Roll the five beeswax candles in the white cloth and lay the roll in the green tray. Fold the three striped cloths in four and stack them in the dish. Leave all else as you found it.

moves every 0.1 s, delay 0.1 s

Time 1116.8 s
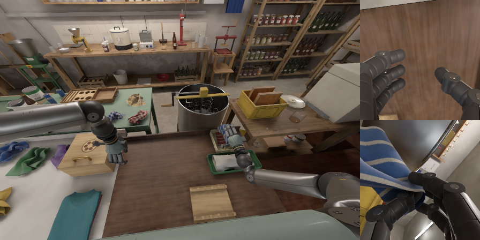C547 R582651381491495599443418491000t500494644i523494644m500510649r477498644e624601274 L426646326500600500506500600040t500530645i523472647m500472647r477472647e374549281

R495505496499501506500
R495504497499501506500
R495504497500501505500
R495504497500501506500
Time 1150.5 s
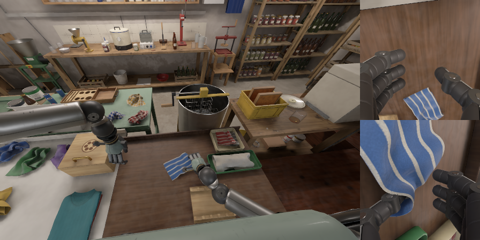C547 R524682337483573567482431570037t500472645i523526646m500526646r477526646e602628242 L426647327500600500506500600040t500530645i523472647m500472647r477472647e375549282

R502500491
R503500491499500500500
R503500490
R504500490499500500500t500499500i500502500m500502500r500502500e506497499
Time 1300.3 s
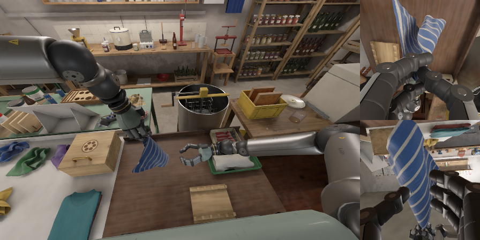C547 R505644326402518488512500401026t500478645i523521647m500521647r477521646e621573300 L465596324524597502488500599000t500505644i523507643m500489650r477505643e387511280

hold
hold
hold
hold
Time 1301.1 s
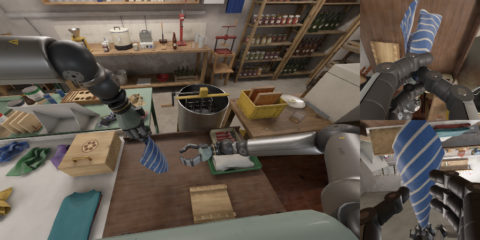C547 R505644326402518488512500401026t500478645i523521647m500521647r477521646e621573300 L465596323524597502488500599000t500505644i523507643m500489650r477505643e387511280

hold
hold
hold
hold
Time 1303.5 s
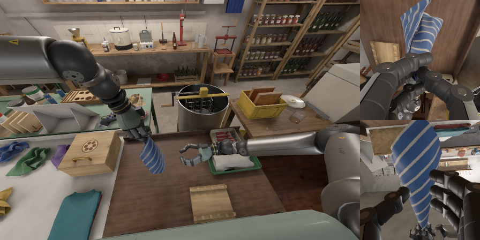C547 R505644326402518488512500401026t500478645i523521647m500521647r477521646e621573300 L465596323524597502488500599000t500505644i523507643m500489650r477505643e387511280

hold
hold
hold
hold
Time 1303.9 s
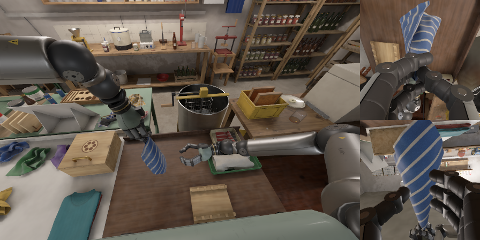C547 R505644326402518488512500401026t500478645i523521647m500521647r477521646e621573300 L465596323524597502488500599000t500505644i523507643m500489650r477505643e387511280

hold
hold
hold
hold
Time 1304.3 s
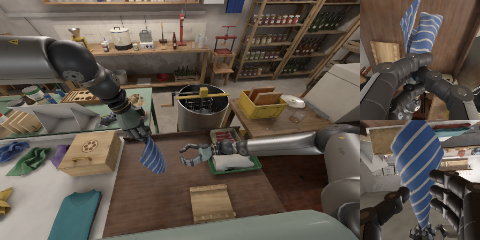C547 R505644326402518488512500401026t500478645i523521647m500521647r477521646e621573300 L465596323524597502488500599000t500505644i523507643m500489650r477505643e387511280

hold
hold
hold
hold
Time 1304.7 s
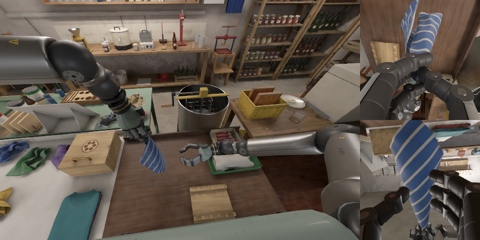C547 R505644326402518488512500401026t500478645i523521647m500521647r477521646e621573300 L465596323524597502488500599000t500505644i523507643m500489650r477505643e387511280

hold
hold
hold
hold
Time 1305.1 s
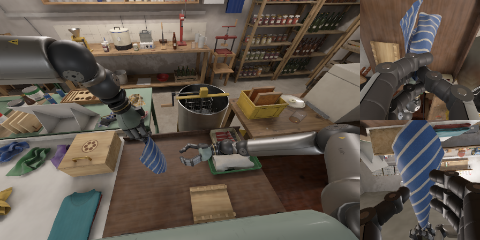C547 R505644326402518488512500401026t500478645i523521647m500521647r477521646e621573300 L465596323524597502488500599000t500505644i523507643m500489650r477505643e387511280

hold
hold
hold
hold
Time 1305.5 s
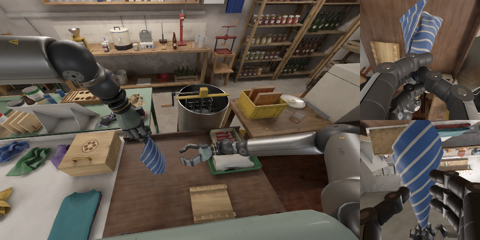C547 R505644326402518488512500401026t500478645i523521647m500521647r477521646e621573300 L465596323524597502488500599000t500505644i523507643m500489650r477505643e387511280

hold
hold
hold
hold
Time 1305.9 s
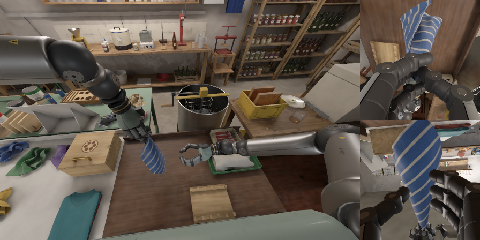C547 R505644326402518488512500401026t500478645i523521647m500521647r477521646e621573300 L465596323524597502488500599000t500505644i523507643m500489650r477505643e387511280

hold
hold
hold
hold
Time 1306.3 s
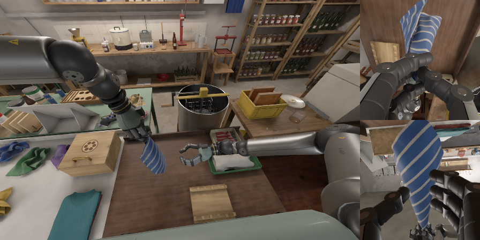C547 R505644326402518488512500401026t500478645i523521647m500521647r477521646e621573300 L465596323524597502488500599000t500505644i523507643m500489650r477505643e387511280

hold
hold
hold
hold
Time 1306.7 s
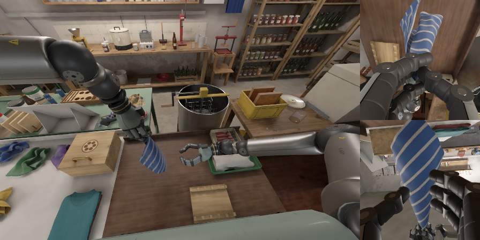C547 R505644326402518488512500401026t500478645i523521647m500521647r477521646e621573300 L465596323524597502488500599000t500505644i523507643m500489650r477505643e387511280

hold
hold
hold
hold
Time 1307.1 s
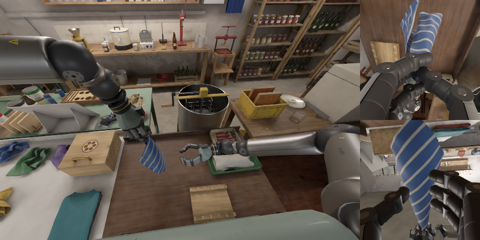C547 R505644326402518488512500401026t500478645i523521647m500521647r477521646e621573300 L465596323524597502488500599000t500505644i523507643m500489650r477505643e387511280

hold
hold
hold
hold
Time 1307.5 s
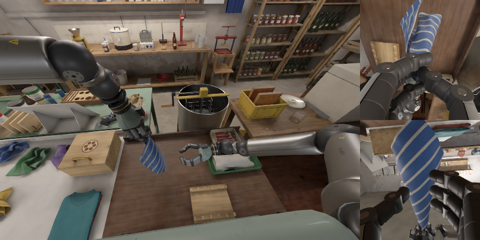C547 R505644326402518488512500401026t500478645i523521647m500521647r477521646e621573300 L465596323524597502488500599000t500505644i523507643m500489650r477505643e387511280

hold
hold
hold
hold
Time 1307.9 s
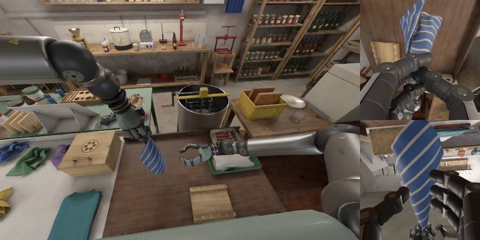C547 R505644326402518488512500401026t500478645i523521647m500521647r477521646e621573300 L465596323524597502488500599000t500505644i523507643m500489650r477505643e387511280

hold
hold
hold
hold
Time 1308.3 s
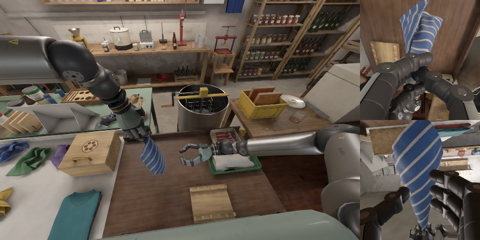C547 R505644326402518488512500401026t500478645i523521647m500521647r477521646e621573300 L465596323524597502488500599000t500505644i523507643m500489650r477505643e387511280

hold
hold
hold
hold
hold
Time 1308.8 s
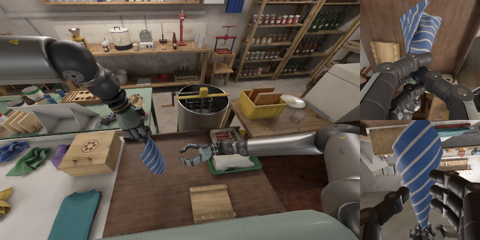C547 R505644326402518488512500401026t500478645i523521647m500521647r477521646e621573300 L465596323524597502488500599000t500505644i523507643m500489650r477505643e387511280

hold
hold
hold
hold
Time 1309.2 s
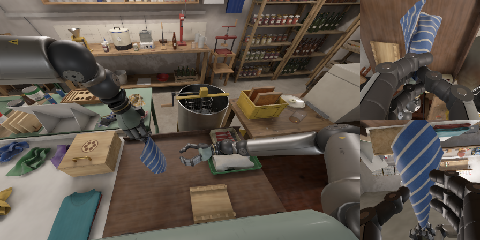C547 R505644326402518488512500401026t500478645i523521647m500521647r477521646e621573300 L465596323524597502488500599000t500505644i523507643m500489650r477505643e387511280

hold
hold
hold
hold
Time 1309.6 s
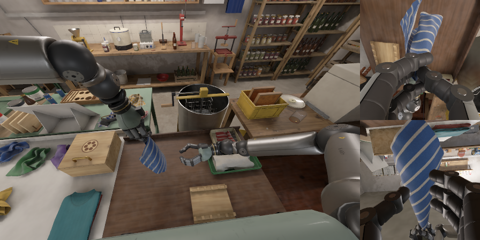C547 R505644326402518488512500401026t500478645i523521647m500521647r477521646e621573300 L465596323524597502488500599000t500505644i523507643m500489650r477505643e387511280

hold
hold
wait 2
L500499499500498500500
L500499498500495500500
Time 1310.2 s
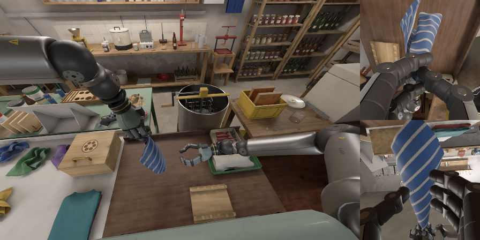C547 R505644326402518488512500401026t500478645i523521647m500521647r477521646e621573300 L465596324524597503488500599000t500505644i523507643m500489650r477505643e387511280

L500500498500492500500
L499500498501489500500
L499499498501487500500
L500499498500486500500
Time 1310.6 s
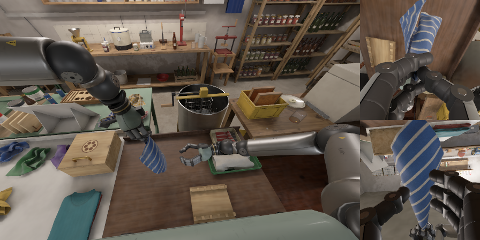C547 R505644326402518488512500401026t500478645i523521647m500521647r477521646e621573300 L465596323523597506474500597000t500505644i523507643m500489650r477505643e386511279

L500499498500485500500
L500499499500485500500
L500499498500485500500e502497500
L500500498500485500500
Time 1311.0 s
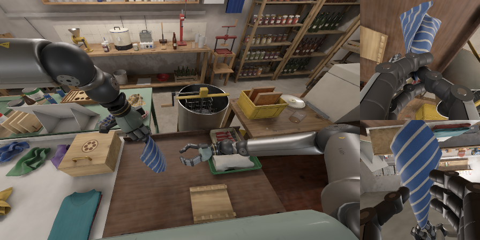C547 R505644326402518488512500401026t500478645i523521647m500521647r477521646e621573300 L465596323521597511453500588000t500505644i523507643m500489650r477505643e386511279

L500499498500485500500
L500499498500485500500
L500499499501485500500
L500499499501485500500
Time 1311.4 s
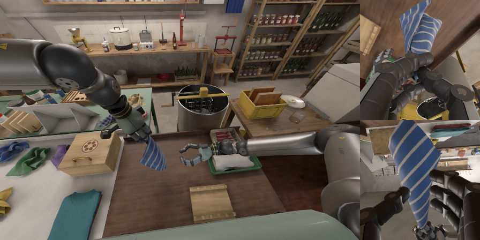C547 R505644326402518488512500401026t500478645i523521647m500521647r477521646e621573300 L465596323518597516434500575000t500505644i523507643m500489650r477505643e387510280

L500499498500485500500
L500500498500485500500e507495502
L500500498500485500500
L500499498500484500500
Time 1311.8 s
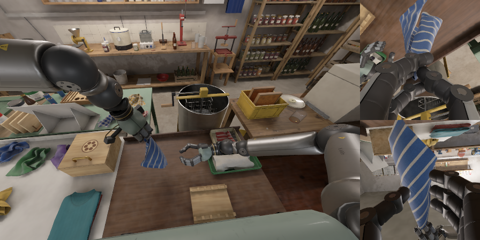C547 R505643326402518488512500401026t500478645i523521647m500521647r477521646e621573300 L465596323514597520418500558000t500504644i523507643m500489650r477505643e389508281

L500499498500485500500
L500499499500485500500
L500499499500485500500
L500500498500485500500
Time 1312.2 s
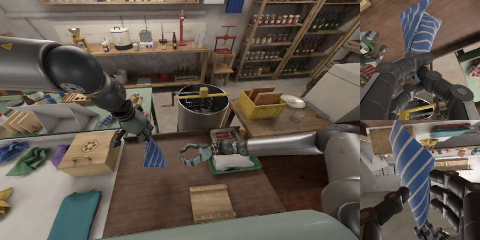C547 R505643326402518488512500401026t500478645i523521647m500521647r477521646e621573300 L465595323509597522407500537000t500504644i523507643m500489650r477505643e392507283

L500500498501485500500
L500499499501485500500
L500499499500485500500
L500499498500485500500e511494504
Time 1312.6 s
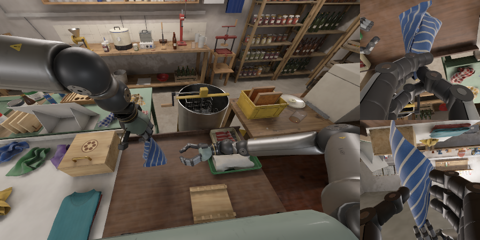C547 R505643326402518488512500401026t500478645i523521647m500521647r477521646e621573300 L465595323504597524401500514000t500504644i523507643m500489650r477505643e396506285

L500499498500485501500
L500499498500485500500e513490502
L500499499500485500500t500488494e514487499
L500499499500485500500
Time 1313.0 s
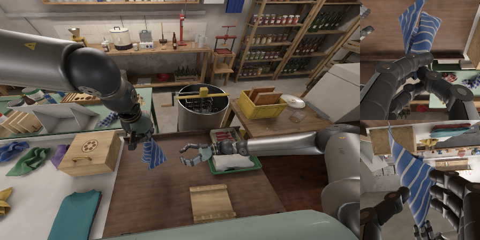C547 R505643326402518488512500401026t500478645i523521647m500521647r477521646e621573300 L466596323498597524400500491000t500504644i523507643m500489650r477505643e401501285

L500499499500485500500
L500500499500485500500e511496504
L499500499500485500500e513491501
L499499499500485500500e514488498
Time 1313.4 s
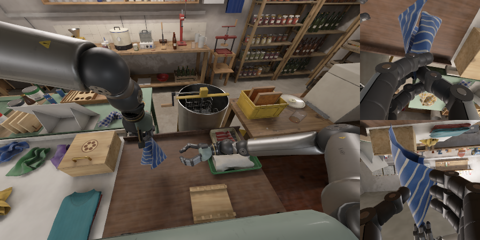C547 R505643326402518488512500401026t500478645i523521647m500521647r477521646e621573300 L466596323492597523405500468000t500504644i523507643m500489650r477505643e407498286

L500499498501485500500
L500499498501485500500
L500499499500485500500
L500500499500486500500e510498504
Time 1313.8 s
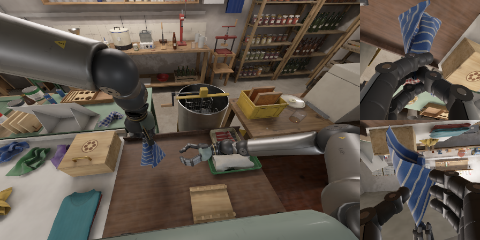C547 R504643326402518488512500401026t500478645i523521647m500521647r477521646e620573300 L466595323487597521415500447000t500504644i523507643m500489650r477505643e411496287

L499500499500485500500e513493500
L499499499500485500500e514491497
L500499498500485500500
L500499499500485500500
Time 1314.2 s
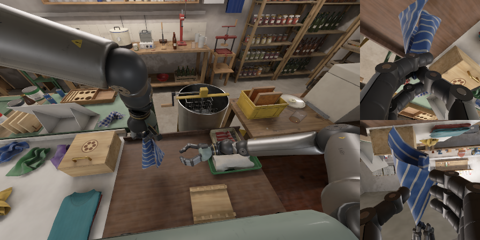C547 R504643326402518488512500401026t500478645i523521647m500521647r477521646e621573300 L466595323483597517429500429000t500503644i523507643m500489650r477505643e416493287

L499500500500485500500
L499500500500485500500e507500504
L499499499500485500500
L499499498501485500500
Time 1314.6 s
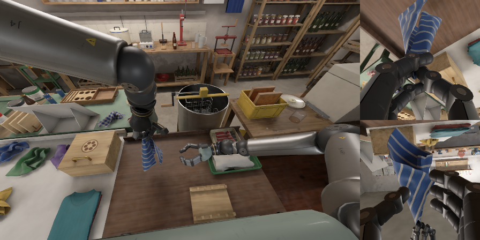C547 R505643326402518488512500401026t500478645i523521647m500521647r477521646e621573300 L466596323479597512448500415000t500503644i523507643m500489650r477505643e420494288

L499499498501487500500
L499499499500489500500e508497500
L499500499500491500500e509494497
L500499499500494500500
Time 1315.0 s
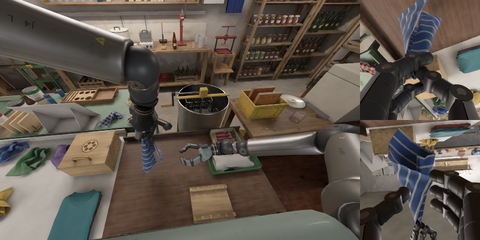C547 R505643326402518488512500401026t500478645i523521647m500521647r477521646e621573300 L466596323477597508465500406000t500503643i523507643m500489650r477505643e422493288

L499499499500497500500e504498499
hold
hold
hold
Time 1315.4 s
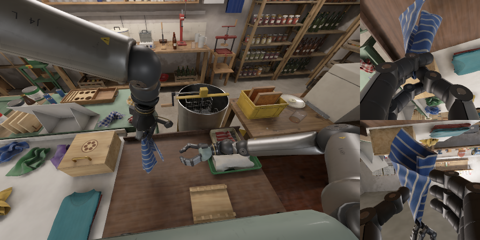C547 R504643326402518488512500401026t500478645i523521647m500521647r477521646e620573300 L466595324477597507469500405000t500503643i523507643m500489650r477505643e423492288

hold
hold
hold
hold
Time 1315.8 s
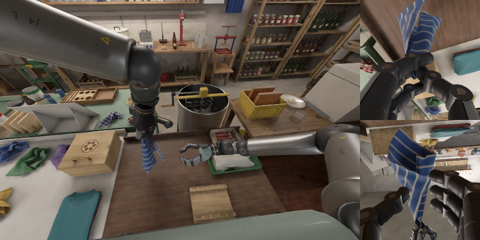C547 R504643326402518488512500401026t500478645i523521647m500521647r477521646e620573300 L466595324477597507469500405000t500503643i523507643m500489650r477505643e423492288

hold
hold
hold
hold
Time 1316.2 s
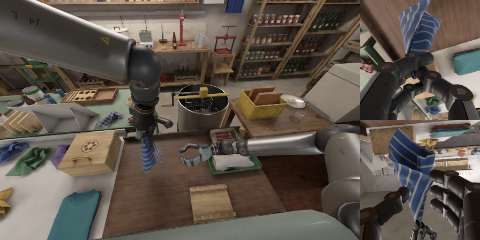C547 R504643326402518488512500401026t500478645i523521647m500521647r477521646e620573300 L466595324477597507469500405000t500503643i523507643m500489650r477505643e423492288

hold
hold
hold
hold
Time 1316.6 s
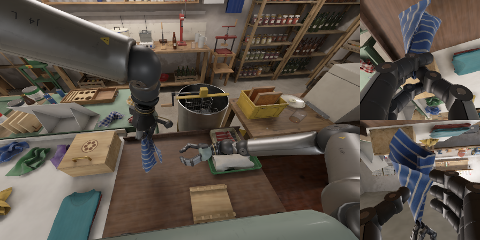C547 R504643326402518488512500401026t500478645i523521647m500521647r477521646e620573300 L466595324477597507469500405000t500503643i523507643m500489650r477505643e423492288

hold
hold
hold
hold
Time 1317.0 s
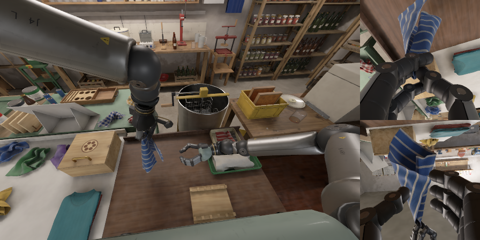C547 R504643326402518488512500401026t500478645i523521647m500521647r477521646e620573300 L466595324477597507469500405000t500503643i523507643m500489650r477505643e423492288

hold
hold
R499499498500502500500t500501500i500499500m500499500r500499500
R498499498500505499500t500503500m500498500 L499499500
R497498498501507498500t500501500m500499500 L499499502
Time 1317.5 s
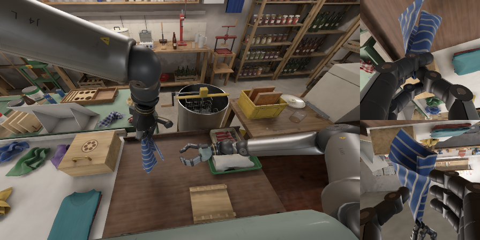C547 R504643325402518490510500400025t500478645i523521647m500521647r477521646e621573299 L466595324477597507469500405000t500503643i523507643m500489650r477505643e423492288

R495497496502508498500 L498500503
R495497496502511498500 L498500504
R494497496502513498500 L498500505
R494497495501513498500 L498499505
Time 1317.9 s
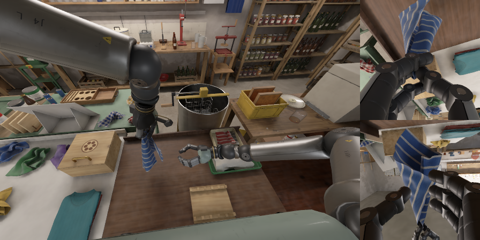C547 R503643325402521505495502400023t500479645i523520647m500520647r477520646e625574295 L466595326477597507469500405000t500503643i523507643m500489650r477505643e423492288

R494498495501512498500 L498499505
R494498495502512497500 L498500505
R493497496502513497500e499506498 L498500505
R493497496502513498500e497508500 L498500505
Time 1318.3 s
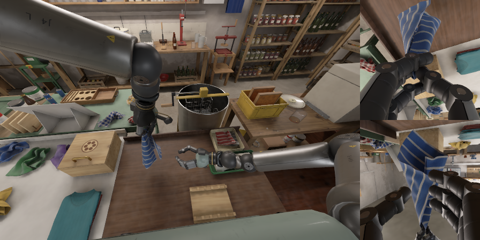C547 R500642324406524524477505403024t500479645i523520647m500520647r477520646e626576293 L465596329477597507469500405000t500503643i523507643m500489650r477505643e424493289

R494498495502512498500 L498499505
R494497495502513497500 L498499505
R493497496502513497500 L499499504
R492497497502512498500 L499500504
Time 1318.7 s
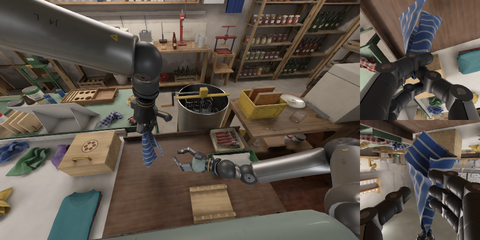C547 R498641323413526542458509410024t500479645i523520647m500520647r477520646e624582292 L465595332477597507469500405000t500503643i523507643m500489650r477505643e425494290

R491497497502512498500 L498500505
R490498498502513497500 L498499505
R489497498502513497500 L498499504
R489497499502512498500 L498499504
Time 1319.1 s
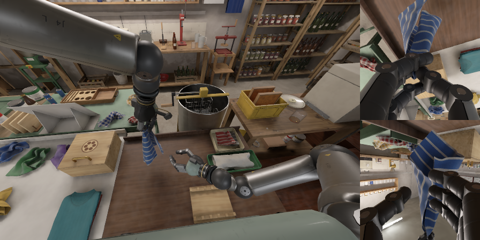C547 R495640323424528559442513419024t500479645i523520647m500520647r477520646e617593292 L464596334477597507469500405000t500503643i523507643m500489650r477505643e425494291

R489497499502512498500 L498499504
R489498499502512498500e470532500 L499500503
R488497500501511498500e468531498 L499500502
R488497500501510498500e470533489 L499499503
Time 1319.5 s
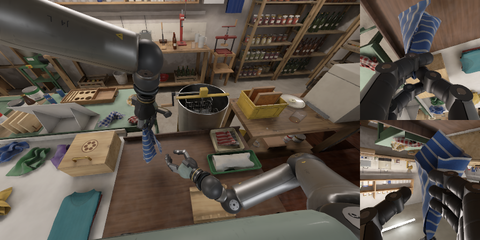C547 R490639324436528572429516431024t500479645i523520647m500520647r477520646e605607292 L464596336477597507469500405000t500503643i523507643m500489650r477505643e426495291

R489497500502510498500e471535480 L499499503
R489497500502510498500e468536474 L499499503
R489497500502510498500e467534473 L499499502
R488497500502511498500e464532471 L499500503
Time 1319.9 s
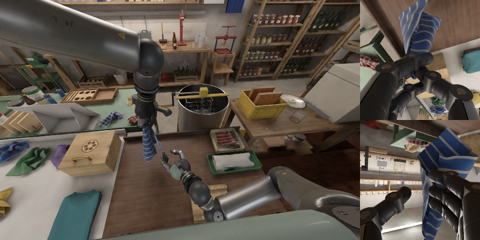C547 R486638325449529581420520443024t500479645i523520647m500520647r477520646e592623281 L464595338477597508469500405000t500503643i523507643m500489650r477505643e426495292

R488497500502510498500e464528470 L499500503
R490497500502509498500e468522472 L499499503
R492497500501508499500e471517474 L499499502
R494497500501506499500e478511479 L500499501
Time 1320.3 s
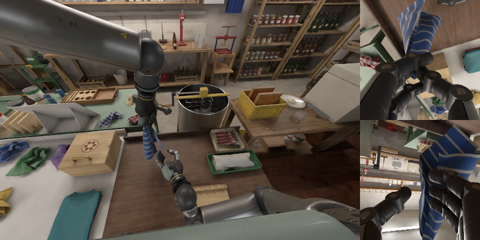C547 R483637326463528588413523456024t500479645i523520647m500520647r477520646e578633268 L464595340477597508469500405000t500503643i523507643m500489650r477505643e427495292

R496499500501504499500e485507485
R498499499
hold
hold
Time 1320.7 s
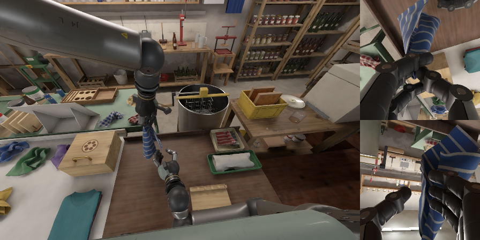C547 R481637326468528590411525461024t500479645i523520647m500520647r477520646e574635264 L464596341477597508469500405000t500503643i523507643m500489650r477505643e427495293

hold
L500499499
hold
hold
